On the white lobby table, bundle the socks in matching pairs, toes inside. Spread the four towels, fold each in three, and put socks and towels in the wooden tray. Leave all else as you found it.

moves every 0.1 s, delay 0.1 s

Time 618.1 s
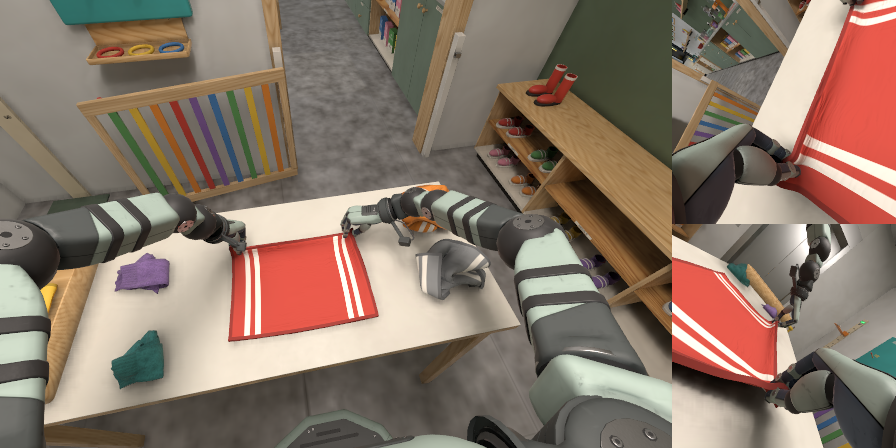C553 R509668369463593503408463507000t515531606i518545606m503540606r489539602e573595310 L436668356497598480483480404000t513465605i517455606m504460607r489462602e410571289 E490552

hold
hold
hold
hold
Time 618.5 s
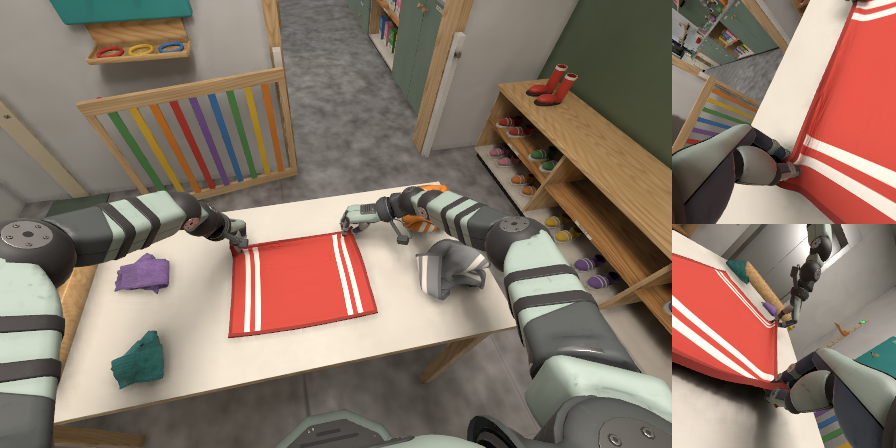C553 R508669371463593503408463507000t515531606i518545606m503540606r489539602e569597311 L436669357497598479484479404000t513465605i517455606m504460607r489462602e413573291 E490552

hold
R499499499 L499500499
hold
hold
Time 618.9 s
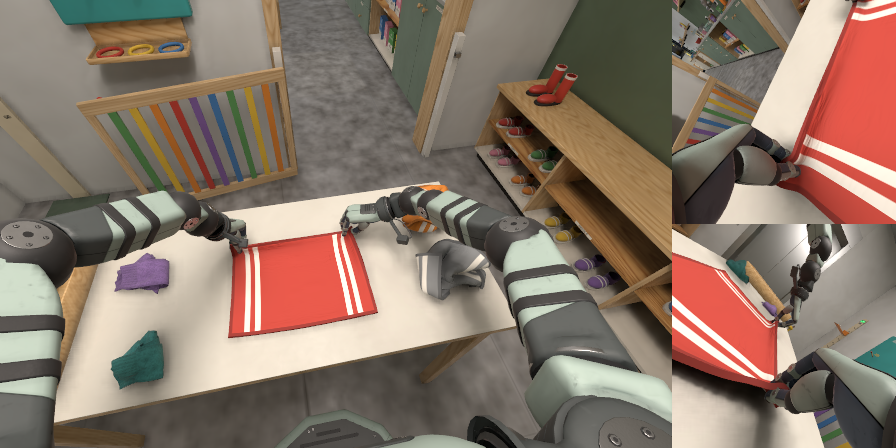C553 R508669371463593503408463507000t515531606i518545606m503540606r489539602e569597311 L436669357497598479484479404000t513465605i517455606m504460607r489462602e413573291 E490552

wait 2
R500499499500500498500t502533483 L499499499501500499500t503468483i499520491r500499500
R501498499500500497500t500522490i498489495m501497497r499506501 L499499500502500499500t502480490i500511495m499502496r499493501
R501498499500500497500t498500497i499506499m500511499r499516501 L498499500503500500500t500503498i501492500m499489500r498480502e496505499
R502498499500500496500t498483499i499517500m500522499r500525500 L499498500503500500500t499519499i500483499m499476499r498474501
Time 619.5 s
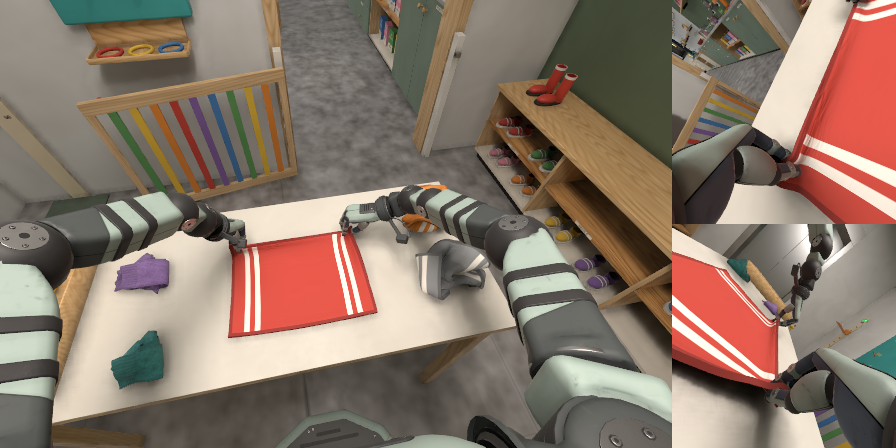C553 R508668371465594503407465507000t515531606i518545606m503541606r489540603e568596311 L436669357497598481484480403000t514465605i518454606m504459606r489461602e412573290 E490552

R501498499500500496500t498479500i500520499m501522499r499521499 Lt498523500i499483500m500480500r501482499
R501498499500500496500t498481500i500517499r501512499 L499499500502500499500t499520500i499485499m501488499r502493498
R501498499499500497500t499492500i500508499r501506499 L499499500503500499500t500509499i500493499m500493499r502495499
R501498499499500497500t500499500i500502500m500502500 L499498500503500500500t500503500m500496500
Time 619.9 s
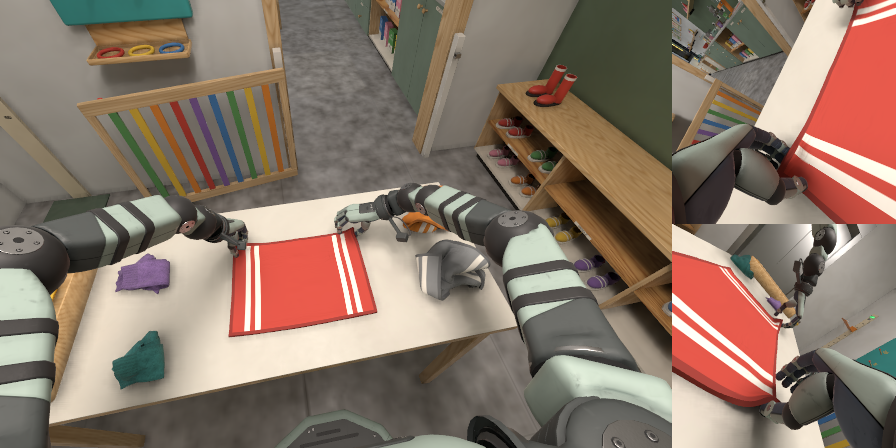C553 R509669371470595503405470507036t513514605i517564605m504563605r488564602e568595312 L435669358498599484484484403034t513484605i517437606m503438606r489438603e410575289 E490552

R502498500500500496500 L498498501503500500500
R504498501500500495500 L496498502503500500500
R505498501500500495500 L495499502503500499500t500499500
R505498501500500495500 L495498502503500499500
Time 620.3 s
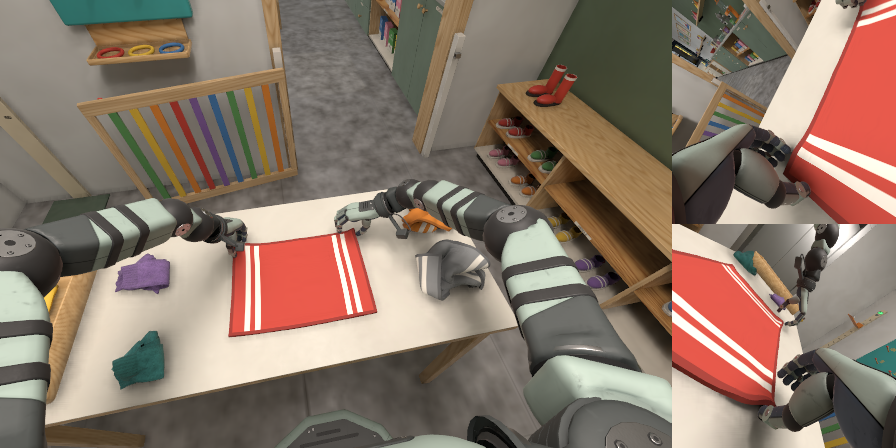C553 R510669372475597502403475508040t512513605i517566605m504565605r489566602e567593313 L434669359498599488484488402041t513488605i518434605m503434606r490434603e409575289 E490552

R505498501500500495500 L495498503503500499500
R506497501500500495500 L495497503503501500500
R506492501500500496500 L494493501504505500500
R506487501499500495500 L493487501505509499500
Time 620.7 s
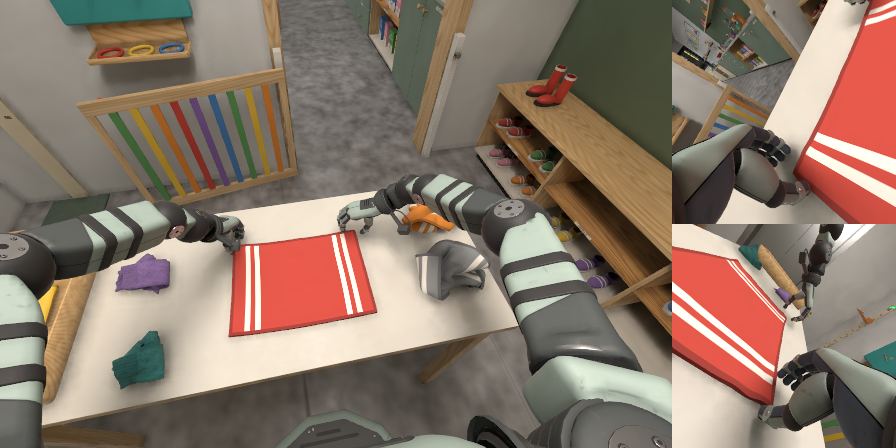C553 R513668373482598502402482508039t512513605i517566605m504565605r489566602e566590313 L432669361499600492483492402040t513487604i518434605m503434606r490434603e407575288 E490552

R507484501499500495500 L491484500505511499500
R506484501500500496500 L492484501504511499500
R505490500500500497500 L496490500502507499500
hold
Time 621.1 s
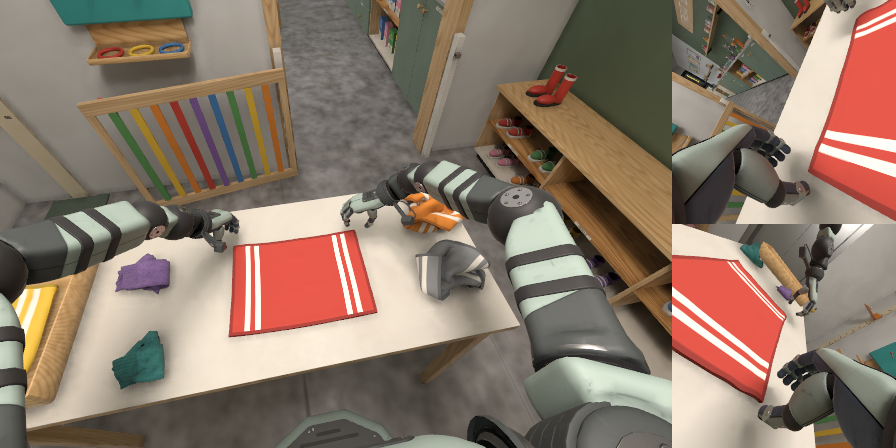C553 R516662374489599501401489508039t512513605i517566605m504565605r489566602e567583315 L429663362500600499468499405040t513487604i518434605m503434606r490434603e402572284 E490552

L500499499
hold
R500499498
hold
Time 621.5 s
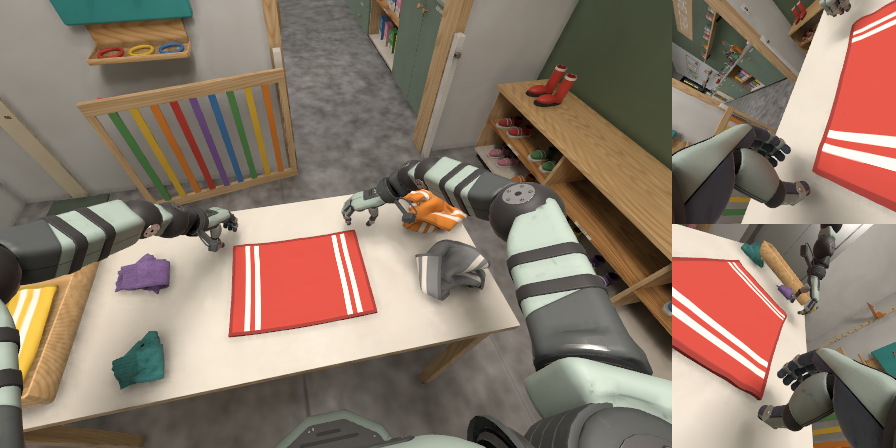C553 R516662374490600501401490508039t512513605i517566605m504565605r489566602e566583314 L428662362500600499467499406040t513487604i518434605m503434606r490434603e402572284 E490552

R500498498 L501499498
hold
R500499498
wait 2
R488492482500498499500t500503500i500498500m500498500r500498500 L501494496501508500500t500498500i500501501m500502500r500502500
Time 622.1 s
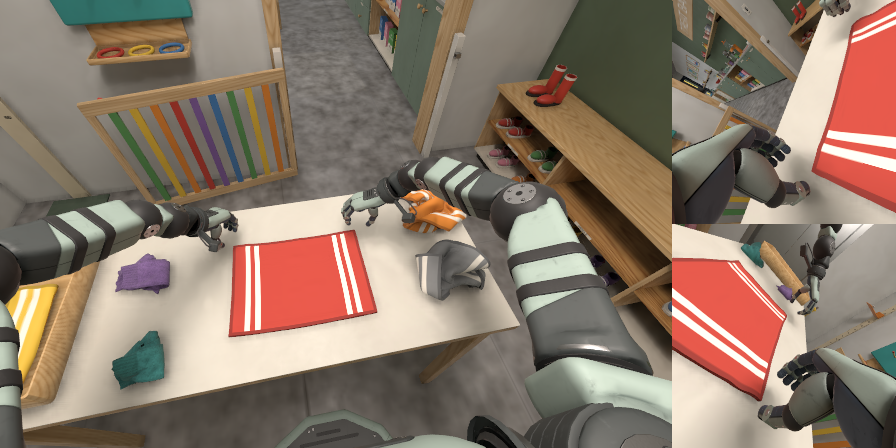C553 R516662374490599501401490508039t512513605i517566605m504565605r489566602e566583314 L429662362500600499467499406040t513487604i518434605m503434606r490434603e402572284 E490552

R476485466500496498500t500505500i500495500m500495500r500495500e514484497 L501490492501515500500t500495500i500505501m500506500r500505500
R471480459501496498500 L500487490500518500500i500505500
R471481460500496498500t500508499i500496500m500498500r500496500 L500487490500518500500t500497500i500502500m500501500
R471482461500496498500t500501500i500499500m500499500r500499500 L500488492500517500500t500489498i500506499m500503499
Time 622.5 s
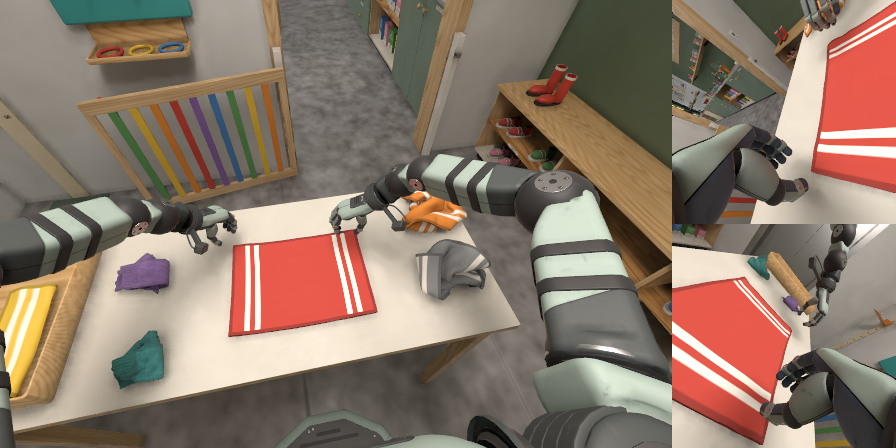C553 R507655362492600501400492503031t513517605i517561605m504561605r489562602e572577313 L429658359500600500448500414031t513483604i518439605m503439606r490438603e400569283 E490552

R471484461500495498500i500499500r500499500 L500489493500517500500t500499500i500501500m500501500
R471483461500495498500t500498500 L500489492500517500500t500496499i500504499m500503499
R470484461499496498500 L501488492500518500500t500504501i500499500m500499500
R467492465499497499500e484498504 L502493493500516500500m500499500
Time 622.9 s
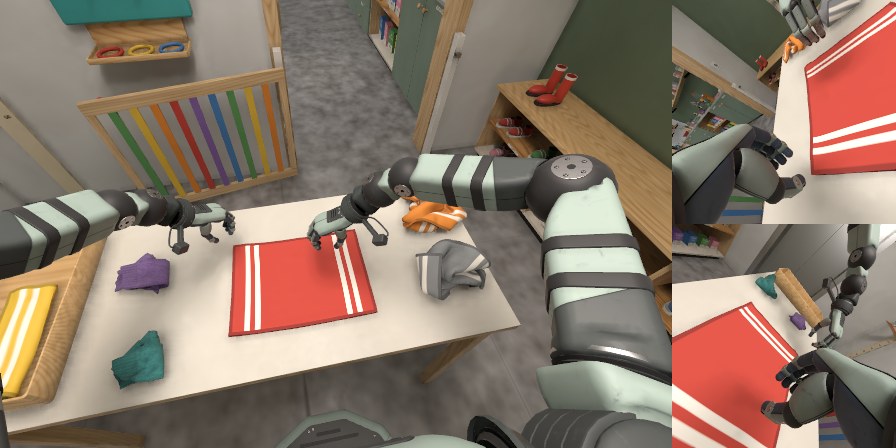C553 R492648344496600500400496496029t513519604i517560605m504560605r489561602e572568313 L429653356500600500426500433025t513478604i518442605m503441605r490439603e400565282 E490552

R464501470500497499500e477506506 L503498496500513500500
R462505473500496500500 L503502497500512499500
R461505474500496500500 L502502498500511499500
R461506474500497500500 L502502497500511499500
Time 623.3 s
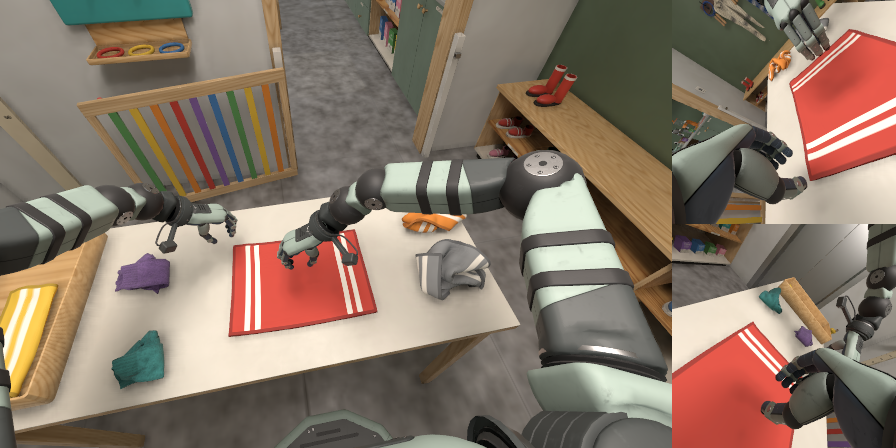C553 R479649334497600500400497492029t513518604i517560605m504560605r489561602e564570315 L430653355501600500416501446029t513481605i518440605m503440605r490439603e401566283 E490552

R462505473500497500500 L503501497500512500500
R462505473500497501500 L503501497501512500500
R462505474500497501500e467511501 L503501498501511499500
R462505474500497500500e464511498 L503501498500512499500
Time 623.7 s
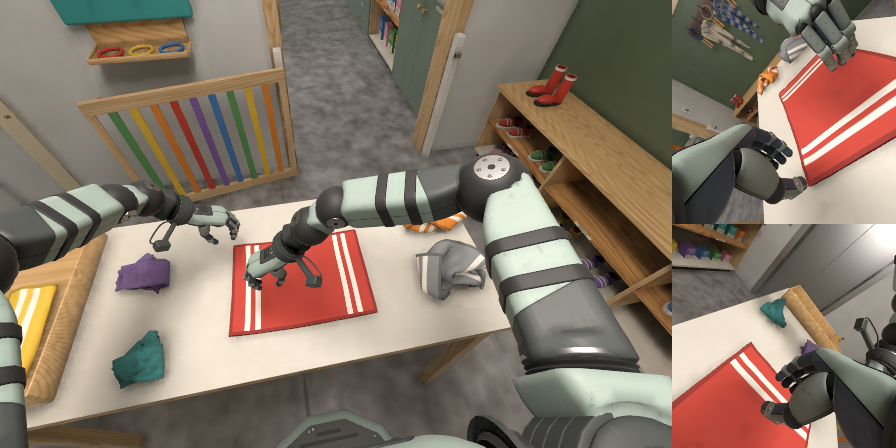C553 R462652323497600500401497487029t513518604i517560605m504560605r489561602e551572317 L431654355502600500408502461029t513481605i518440605m503440605r490439603e404568285 E490552

R462505473500497500500e463510496 L503501497500512500500
R463505474500497500500 L504501497501511500500
R465504475500497500500 L503501497501511499500
R479502484 L502500498500507499500
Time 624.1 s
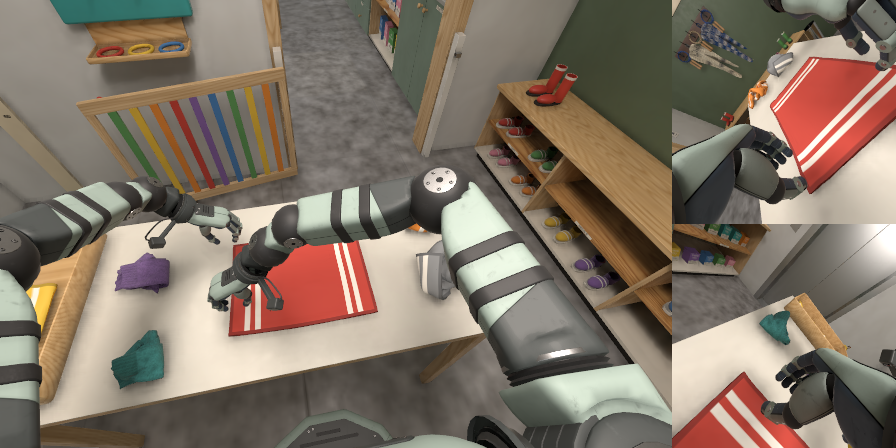C553 R445654312497600499402497483029t513518604i517560605m504560605r489561602e535575315 L432654354503600501403503478029t513481605i518440605m503440605r490439603e407570287 E490552

R494501494
hold
hold
R501499499
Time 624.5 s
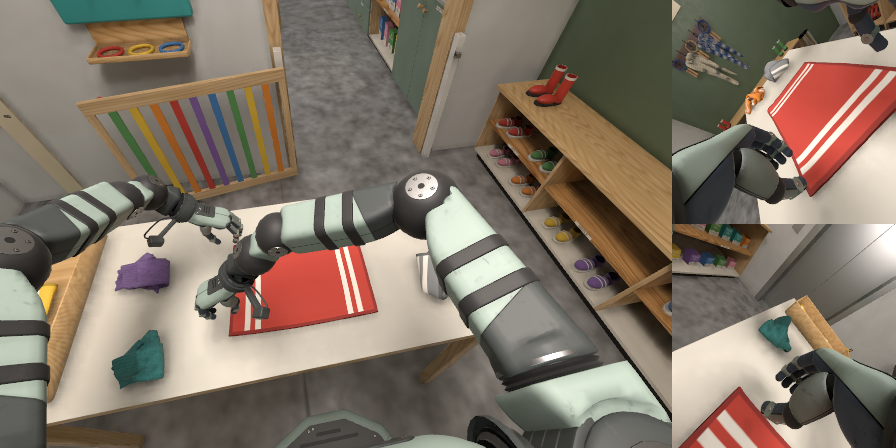C553 R442654310497600499402497482029t513518604i517560605m504560605r489561602e530576313 L432654354504600500402504482029t513481605i518440605m503440605r490439603e408572288 E490552

hold
R502503499 L502503499
R505510500500500501500 L505510500
R506515501 L507516502
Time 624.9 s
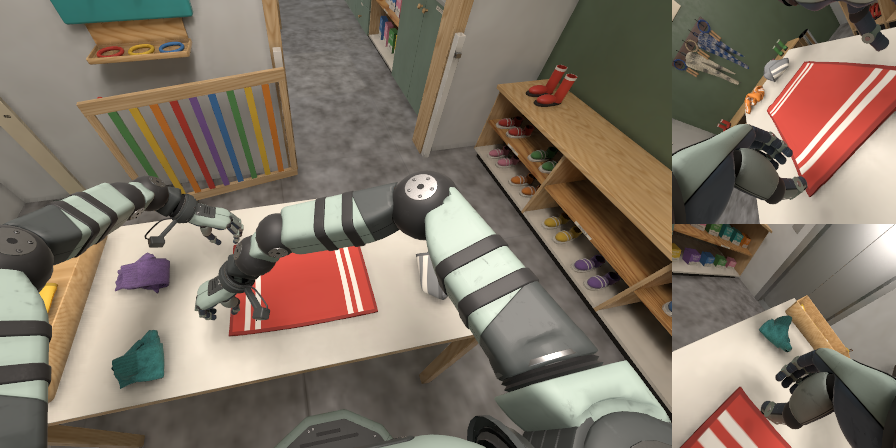C552 R442655310497600499402497482029t513518604i517560605m504560605r489561602e530577314 L433656354504600500402504482029t513481605i518440605m503440605r490439603e409573289 E490552

R506517501 L507517503
R506517501 L507518502
R506517500 L506517502
R505517500 L507517502
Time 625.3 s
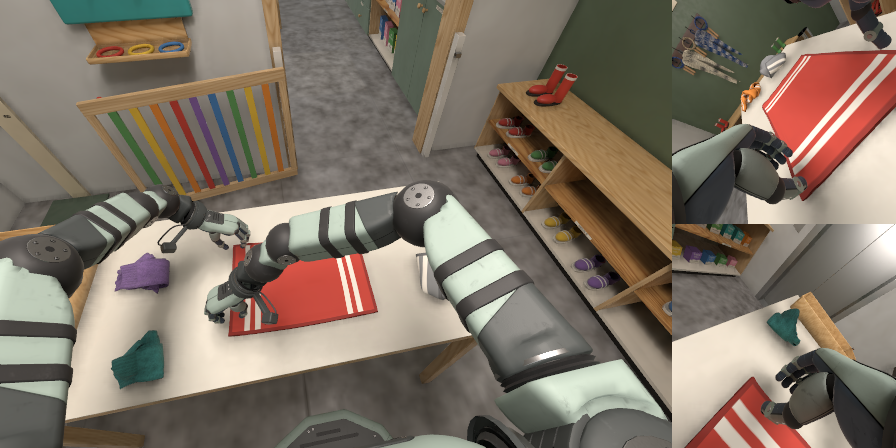C553 R444663310496600499402496482029t513518604i517560605m504560605r489561602e531581313 L435663355504600500402504482029t513481605i518440605m503440605r490439603e412579290 E490552

R506517500 L507517502
R505513500500500501500 L506513501
L503506500
hold
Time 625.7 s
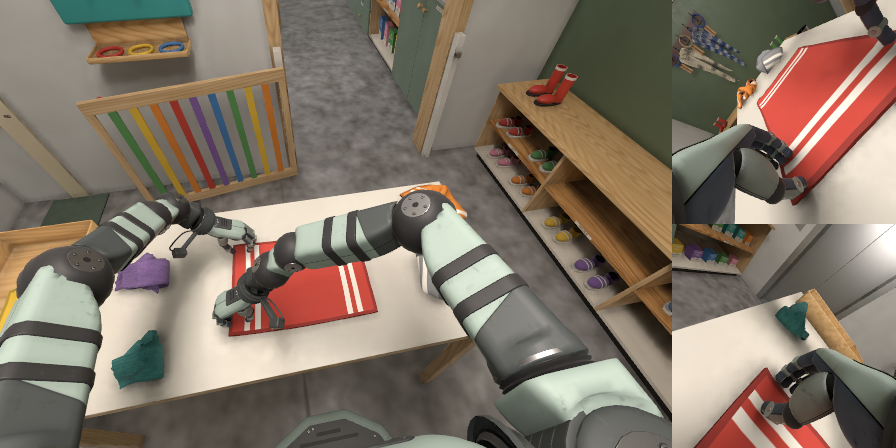C553 R446669311496600499402496482029t513518604i517560605m504560605r489561602e531585313 L437670357504600500402504482029t513481605i518440605m503440605r490439603e416587291 E490552

hold
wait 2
L501498498
R502500500
hold
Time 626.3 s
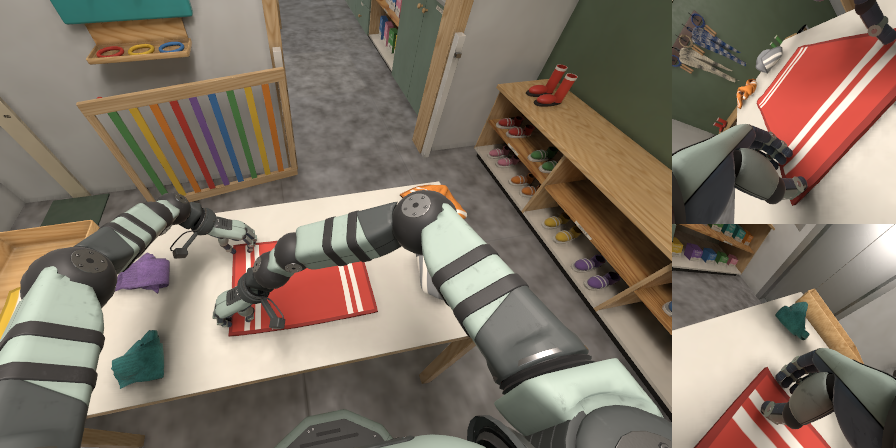C553 R446669311496600499402496482029t513518604i517560605m504560605r489561602e531585313 L437670357504600500402504482029t513481605i518440605m503440605r490439603e417588291 E490552

R502500500
hold
L502498499
hold
R501500499 L502500498
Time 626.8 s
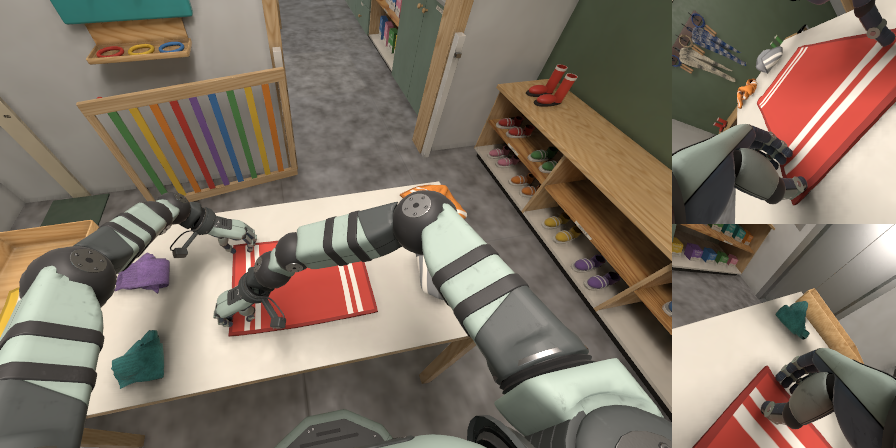C553 R446669311496600499402496482029t513518604i517560605m504560605r489561602e531585313 L437670357504600500402504482029t513481605i518440605m503440605r490439603e417588292 E490552

R501502499e500506499 L501502498
R501503499 L501503498
R501502500 L501502498
R501502499 L502502498
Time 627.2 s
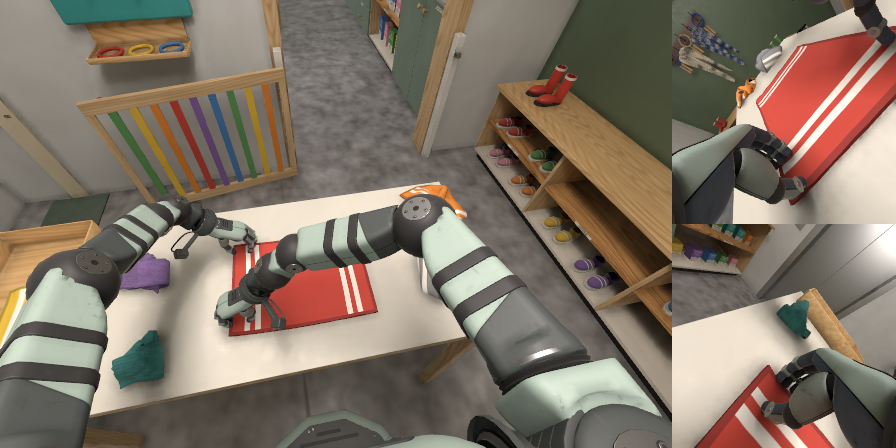C553 R446671311496600499402496482029t513518604i517560605m504560605r489561602e532587313 L437671357504600500402504482029t513481605i518440605m503440605r490439603e417589291 E490552

R501503499 L502502498
R501503499 L502502498
R501502499 L501502498
R501502499
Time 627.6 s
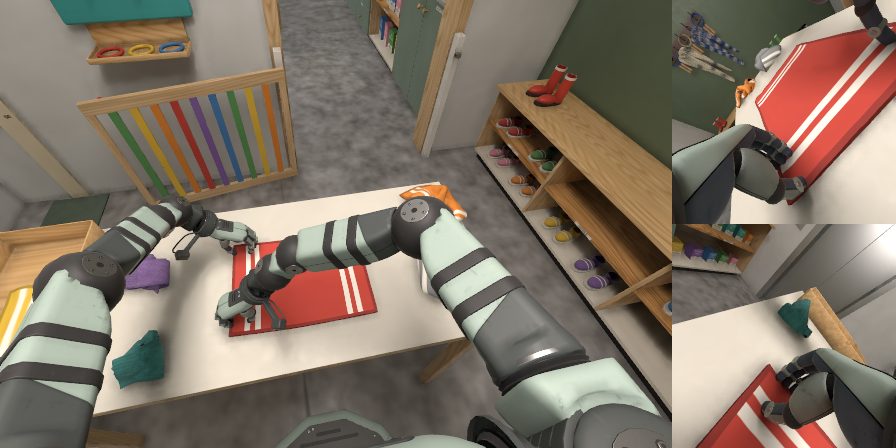C552 R446672311496600499402496482029t512518604i517560605m504560605r489561602e531588313 L437672357504600500402504482029t513481605i518440605m503440605r490439603e418591292 E490552

L501502498500500499500
hold
hold
Lt499501500
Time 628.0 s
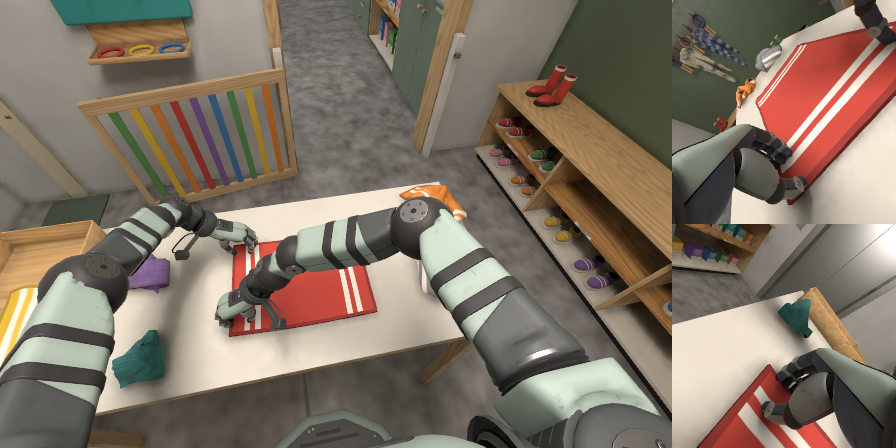C552 R446672311496600499402496482029t512518604i517560605m504560605r489561602e531588313 L437672358504600501402504482029t513481604i518440605m503440605r490439603e418592292 E490552

R501502499
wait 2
Rt501503500i500497500m500497500r500497500 Lt499497500i500503500m500503500r500504500
Rt500504500i500495500m500495500r500495500 Lt499496500i500504500m500505500r500506500
Li500504500r500506500
Rt500504500i500495500m500495500r500495500 Lt500495500i500504500m500505500r500506500
Rt501504500i500495500m500495500r500496500 Li500504500m500505500r500506500
